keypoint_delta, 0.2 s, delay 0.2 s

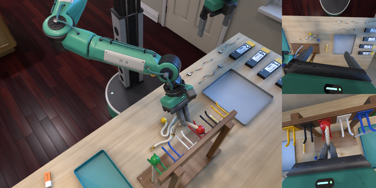R 151 665 386, 33 85 -40, -77 0 -64, 10. L 261 489 675, 0 100 0, 86 0 51, 110. Camera 1764, 0 80 61, 100 1 0

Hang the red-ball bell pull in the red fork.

R492549508529453453544453465 L499500500500500500500500500
